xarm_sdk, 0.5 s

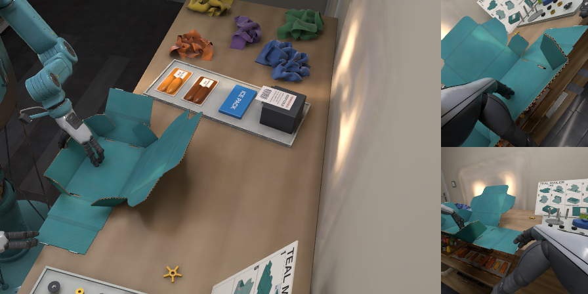R 342 -277 889, 8 70 -71, 99 2 13, 90, tips 15 -6 124, 22 99 125, 4 99 125. L 374 15 883, -10 2 -99, -98 17 10, 96, tips 15 12 123, 21 -106 124, 4 -106 125. Base. Camera 905 -796 1883, -11 69 -72, 97 23 7
right.set_servo_cartesian([342.3, -277.2, 889.1, 169.4, -43.5, 98.6])
right.set_gripper_position(800)
right.move_thumb(14.8, -6.1, 124.2)
right.move_index(21.6, 99.3, 125.2)
right.move_middle(3.9, 99.1, 125.0)
left.set_servo_cartesian([374.3, 14.8, 883.1, 174.2, -0.1, -99.9])
left.set_gripper_position(850)
left.move_thumb(15.1, 12.3, 122.9)
left.move_index(21.3, -106.1, 124.1)
left.move_middle(4.0, -105.7, 125.1)
base.move(0.0, 0.0, 0.0)

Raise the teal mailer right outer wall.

right.set_servo_cartesian([343.7, -268.1, 841.7, 172.0, -49.7, 93.8])
right.set_gripper_position(798)
right.move_thumb(14.6, -6.1, 124.3)
right.move_index(21.5, 98.7, 125.3)
right.move_middle(3.9, 99.3, 125.0)
left.set_servo_cartesian([370.5, 16.7, 875.3, 171.8, -0.1, -99.8])
left.move_thumb(15.1, 12.4, 122.8)
left.move_index(21.2, -105.3, 124.3)
left.move_middle(3.9, -98.7, 127.1)
